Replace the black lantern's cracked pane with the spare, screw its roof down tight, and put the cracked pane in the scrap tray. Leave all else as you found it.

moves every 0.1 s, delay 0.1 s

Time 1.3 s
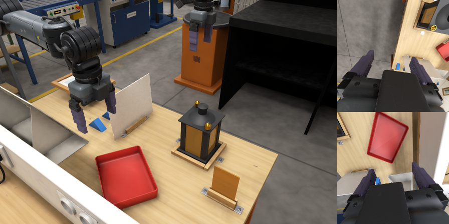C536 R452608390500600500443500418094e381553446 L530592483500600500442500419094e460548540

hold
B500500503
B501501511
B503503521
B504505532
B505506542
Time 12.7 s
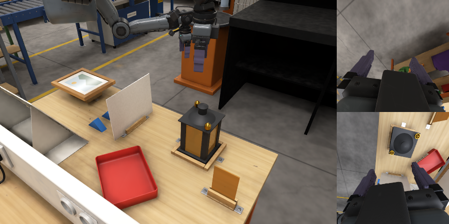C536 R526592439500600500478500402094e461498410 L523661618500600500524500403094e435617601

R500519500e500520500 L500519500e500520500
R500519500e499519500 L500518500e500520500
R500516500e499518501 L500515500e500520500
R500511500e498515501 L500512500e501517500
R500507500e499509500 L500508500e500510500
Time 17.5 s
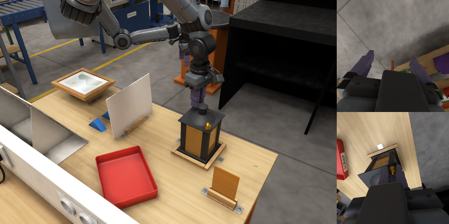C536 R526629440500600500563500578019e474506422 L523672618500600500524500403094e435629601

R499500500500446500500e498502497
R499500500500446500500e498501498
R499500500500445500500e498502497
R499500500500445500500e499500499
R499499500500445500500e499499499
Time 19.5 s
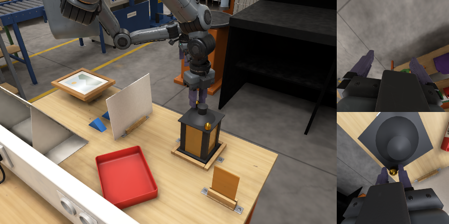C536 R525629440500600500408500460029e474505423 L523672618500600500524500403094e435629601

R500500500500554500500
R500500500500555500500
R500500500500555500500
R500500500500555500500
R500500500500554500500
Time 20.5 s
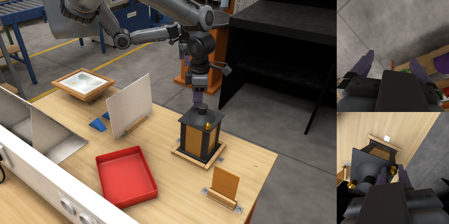C536 R525629440500600500512500599029e470520409 L523672618500600500524500403094e435629601

R500500500500554500500
R500500500500554500500
R500500500500555500500
R500500500500555500500
R500500500500554500500
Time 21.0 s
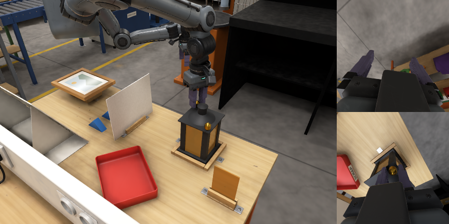C536 R525629440500600500596500528029e469527405 L523672618500600500524500403094e435629601

R500501500500555500500
R500500500500555500500
R500500500501554500500
R500500500501554500500
R500500500500555500500
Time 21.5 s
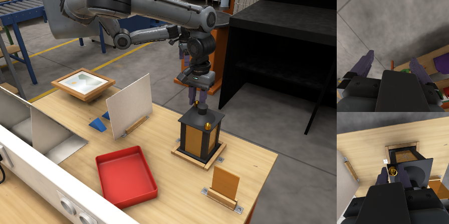C536 R525629440500600500579500438029e468531404 L523672618500600500524500403094e435629601

R500500500500555500500
R500501500500555501500
R500500500500551500484
R500500500500531500500
hold
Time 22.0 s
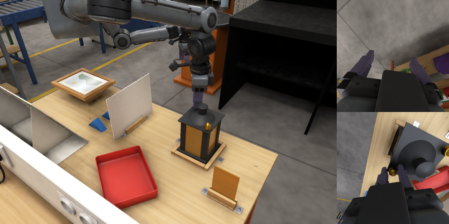C536 R525630440500600500487500401029e468533403 L523672618500600500524500403094e435629601

R500500500500501500500
hold
hold
hold
R500500500500500500493
R500500500500500500504
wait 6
R500500500500477500500e500501500
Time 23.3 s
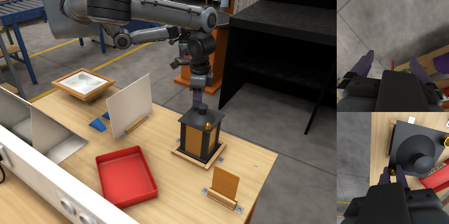C536 R525630440500600500478500402019e468534403 L523672618500600500524500403094e435629601

R500499500500453500500
R500499500500446500500
R500499500500446500500
R500499500500445500500
R500499499500445500500
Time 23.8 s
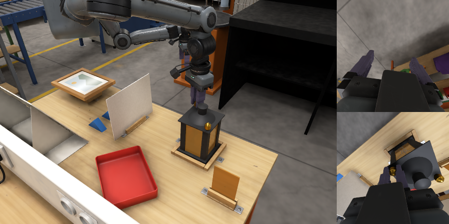C536 R525630440500600500562500421019e468532403 L523672618500600500524500403094e435629601

R500499499500445500500e500494502
R500499499500445500500
R500499499500446500500
R501499499500446500500
R501499499500445500500
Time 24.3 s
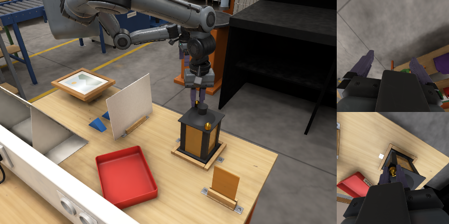C536 R525630440500600500599500515019e469527405 L523672618500600500524500403094e435629601

R501499499500445500500
R501499499500445499500e501492504
R501499499500445499500
R501499499500445499500
R501499499500446499500
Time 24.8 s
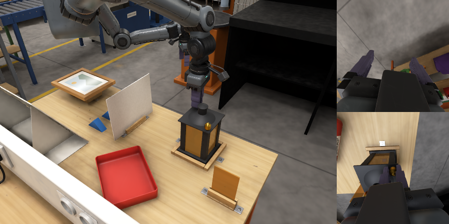C536 R525629440500600500525500597019e470520409 L523672618500600500524500403094e435629601

R501499500500446499500
R501499500500445499500
R501499500500445499500
R501499500500445500500
R501499500500445500500
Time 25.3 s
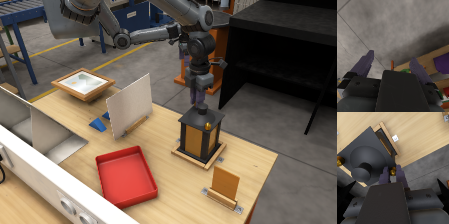C536 R525629440500600500436500577019e471515413 L523672618500600500524500403094e435629601

R501499500500446500500
R501499501500446500500
R501499501500445500500
R500499501500445500500
R500499500500449500510
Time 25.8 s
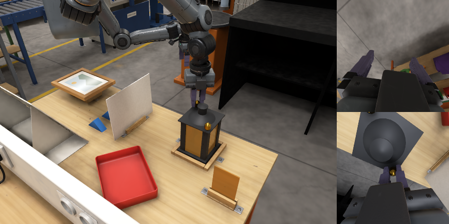C536 R525629440500600500402500482019e474508420 L523672618500600500524500403094e435629601

R500499500500469500509
R500499501500490500500
hold
R500499500500500500500
hold
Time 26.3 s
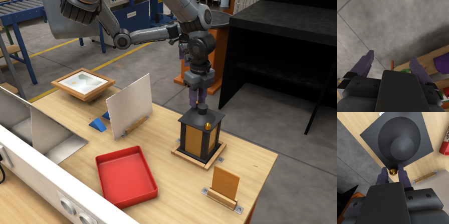C536 R526629440500600500416500446028e475505424 L523672618500600500524500403094e435629601

R500500499500504500500
R500500500500524500500
R500500500500544500500
R500500500500553500500
R500500500500555500500
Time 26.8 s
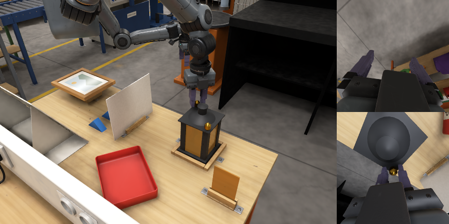C536 R525629440500600500401500489028e474507421 L523672618500600500524500403094e435629601

R500500500500554500500
R500500500500555500500
R500501500500555500500
R500500500500554500500
R500500500500554500500
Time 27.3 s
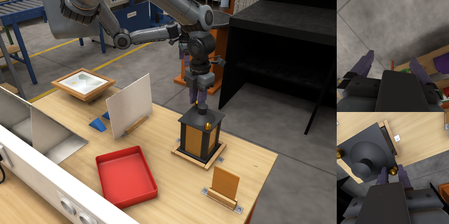C536 R525629440500600500442500581028e471514413 L523672618500600500524500403094e435629601

R500500500500555500500
R500500500500555500500
R500500500500554501500
R500501500500555501500
R500501500499555500500
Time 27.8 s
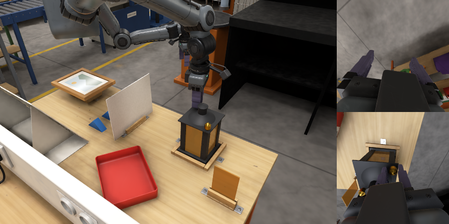C536 R526629440500600500542500591028e470521408 L523672618500600500524500403094e435629601

R499500500500554500500
R500500500500554500500
R500500500500555500500
R500500500500555500500
R500500500500554500500
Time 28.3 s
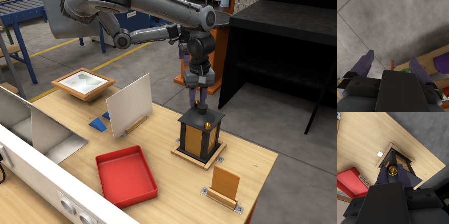C536 R525629440500600500600500497028e468528405 L523672618500600500524500403094e435629601

R500500500500554501500
R500501500500555500500
R500501500500555500500
R500500500500555500500
R500500500500555500500
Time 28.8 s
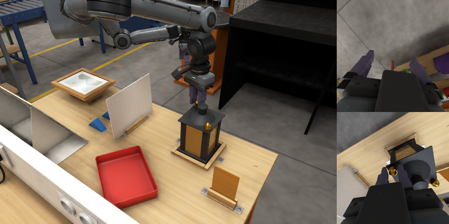C536 R525629440500600500546500411028e468532403 L523672618500600500524500403094e435629601

R500500500500554500500
R500500500500550500485
R500500500500532500500
hold
hold
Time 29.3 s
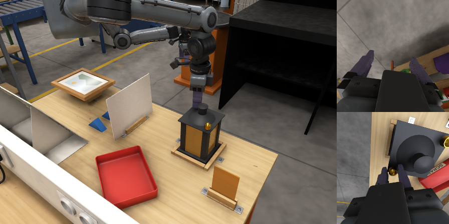C536 R526629440500600500478500402028e468534403 L523672618500600500524500403094e435629601

hold
hold
hold
R500500500500500500493
R500500500500500500504
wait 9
R500500500500477500500e499502499
R500500500500453500500
R500500500500446500500
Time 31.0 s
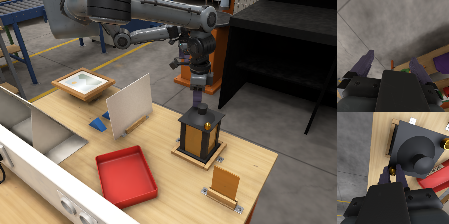C536 R526629440500600500493500400019e468534403 L523672618500600500524500403094e435629601

R500500500500446500500
R500500500500445500500
R500500499500445500500
R500500499500445500500
R500500499500445500500e500493502
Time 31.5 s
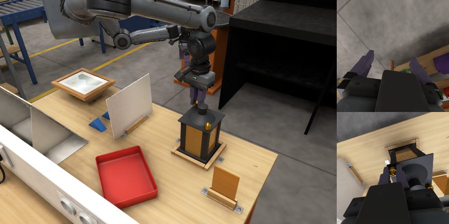C536 R525629440500600500583500445019e468530404 L523672618500600500524500403094e435629601

R500500499500446500500
R500500499500446500500
R500500499500445500500
R500500499499445500500
R500500499499445500500e502492505
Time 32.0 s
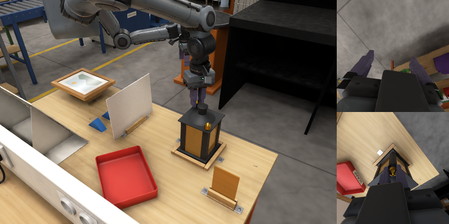C536 R525629440500600500589500545019e469525406 L523672618500600500524500403094e435629601

R501500499500445500500
R501500499500445500500
R501500499500445499500
R501500500500446499500
R501500500500446500500
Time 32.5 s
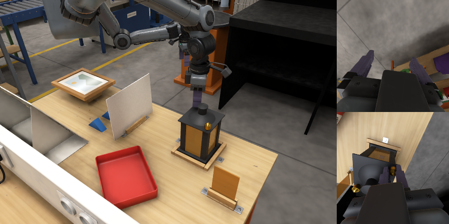C536 R525629440500600500504500600019e470520409 L523672618500600500524500403094e435629601

R501500500500445500500
R501500500500445500500
R501500500500445500500
R501500500500445500500
R500500500500446500500
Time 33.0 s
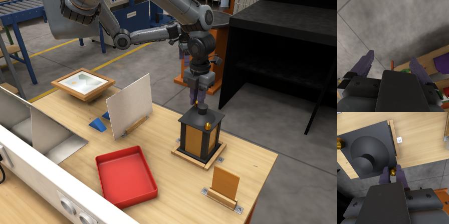C536 R525629440500600500415500553019e472512415 L523672618500600500524500403094e435629601

R500500500500446500500
R500500500500445500500
R500500500500449500510
R500500500500469500509
R500500500500490500500
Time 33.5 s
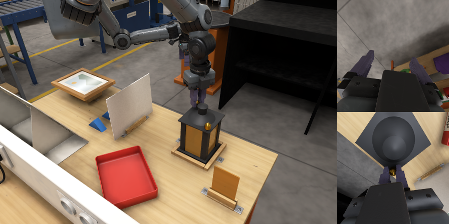C536 R525629440500600500414500450019e474505423 L523672618500600500524500403094e435629601

hold
R500500500500500500500
hold
R500500500500504500500
R500500500500524500500
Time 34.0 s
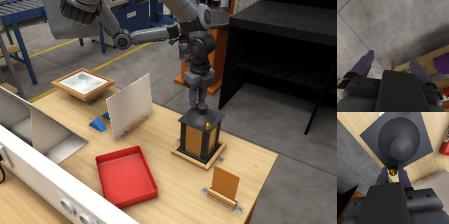C536 R525629440500600500415500447028e474505423 L523672618500600500524500403094e435629601

R500500500500544500500
R500500500500553500500
R500500500500555500500
R500500500500555500500
R500500500500554500500
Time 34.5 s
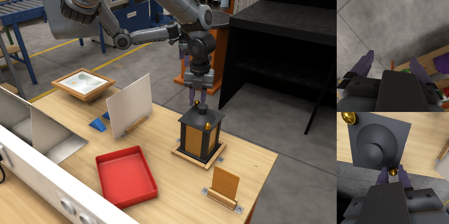C536 R525629440500600500405500531028e472510417 L523672618500600500524500403094e435629601

R500500500500554500500
R500500500500555500500
R501500500500555500500
R500500500500554500500
R500500500499554500500
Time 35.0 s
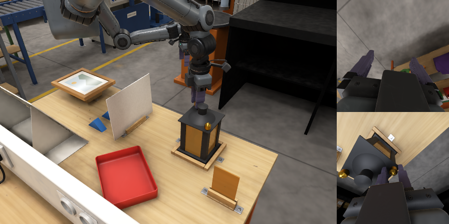C536 R525629440500600501480499598028e470518411 L523672618500600500524500403094e435629601

R500500501499555500500
R500501501500555500500
R500501500500555500500
R500500499500555500500
R500500500500554500500
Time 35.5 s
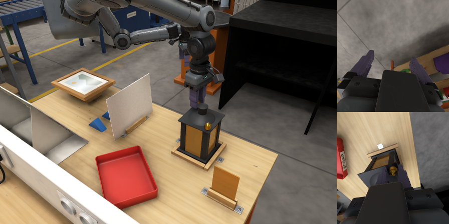C536 R525629440500600500582500557028e469525406 L523672618500600500524500403094e435629601

R500501500500554500500
R500501500500555500500
R500500500500555500500
R500500500500555500500
R500500500500554500500
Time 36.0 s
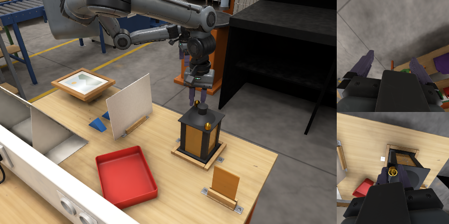C536 R525629440500600500590500456028e468530404 L523672618500600500524500403094e435629601

R500500500500554500500
R500500500500555500500
R500500500500555500500
R500500500501555500500
R500500500501551500485
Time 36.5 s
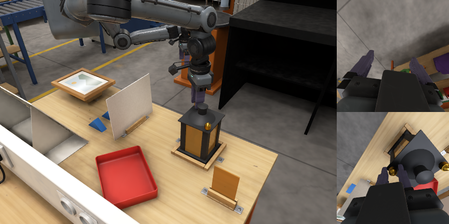C536 R525629440500600500516500401028e468533403 L523672618500600500524500403094e435629601

R500500500500531500500
R500500500500510500500
hold
hold
hold
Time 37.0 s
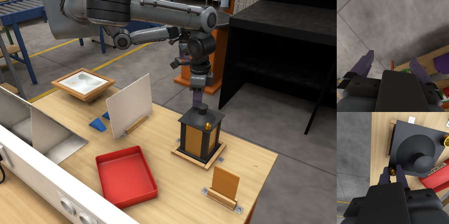C536 R525629440500600500478500402019e468534402 L523672618500600500524500403094e435629601

hold
R500500500500500500493
R500500500500500500504
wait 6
R500500500500477500500e500499500
R500500500500453500500
R500500500500446500500
R500500500500445500500e501496502
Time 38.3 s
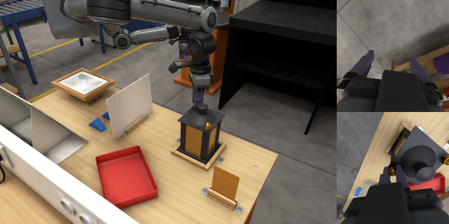C536 R525629440500600500524500403019e468533403 L523672618500600500524500403094e435629601

R500500500499445500500
R500500500500446500500
R500500499500446500500
R500500499500445500500
R500500499500445500500
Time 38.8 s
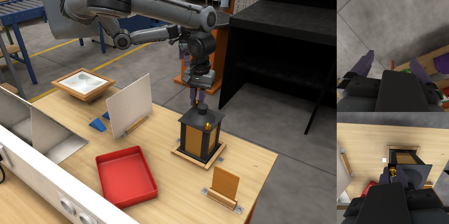C536 R525629440500600500596500473019e469530404 L523672618500600500524500403094e435629601

R500500499500445499500
R500500499500445499500e501494503
R500500500500446500500
R500500500500446500500
R501500500500445499500
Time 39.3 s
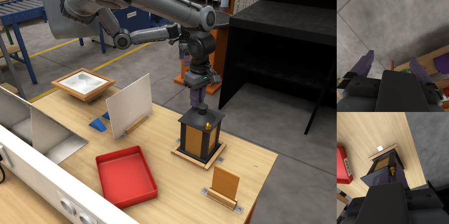C536 R525629440500600500571500571019e469525407 L523672618500600500524500403094e435629601

R501500500500445499500
R501500500500445500500
R501500500500445500500
R501500500500446499500
R501500500500446499500
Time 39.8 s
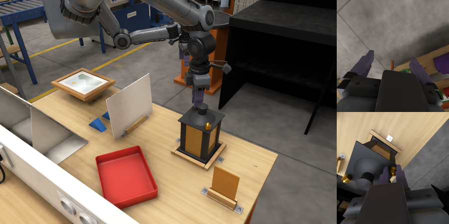C536 R525629440500600500473500596019e471518411 L523672618500600500524500403094e435629601

R501500500500445500500
R501500500500445500500
R500500500500445500500
R500500500500445500500
R500500500500446500500
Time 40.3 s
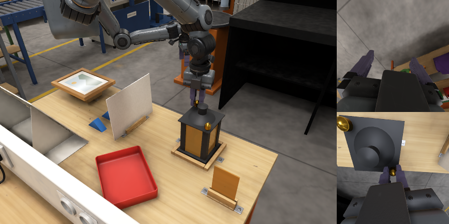C536 R525629440500600500401500513019e473509418 L523672618500600500524500403094e435629601

R500500500500446500500
R500500500500449500510
R500500500500468500509
hold
hold
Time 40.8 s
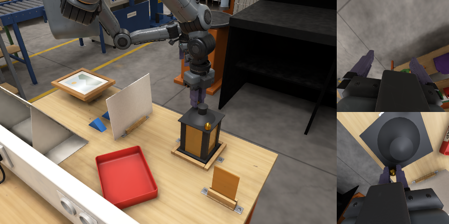C536 R525629440500600500416500446019e474505423 L523672618500600500524500403094e435629601

hold
hold
hold
hold
R500499500500504500500
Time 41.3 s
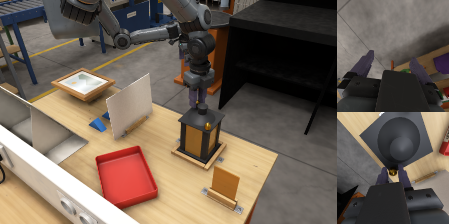C536 R525629440500600500416500446028e474505423 L523672618500600500524500403094e435629601

R500500500500524500500
R500500500500545500500
R500500501500555500500
R500500500500557500500
R500500500500556500500
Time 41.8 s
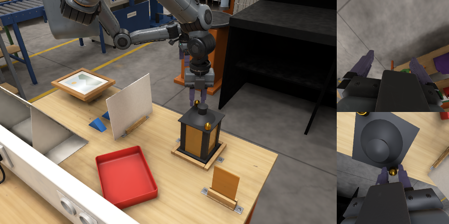C536 R525629440500600500403500524028e472510417 L523672618500600500524500403094e435629601

R500500500500556500500
R500500500500556500500
R501500500500556500500
R501500500500557500500
R500501500500557500500
